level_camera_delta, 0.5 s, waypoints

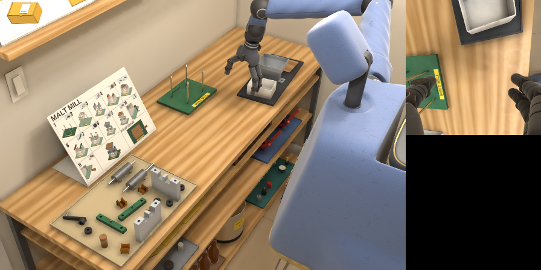R 178 1148 1820, -16 98 9, 73 18 -66, 137, tips 0 -81 176, 15 79 178, -15 79 178. Base. Camera 1297, 0 63 78, 100 -1 0

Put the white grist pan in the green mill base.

R609554625494461481501t500500500i500501500m500501500 B500500500
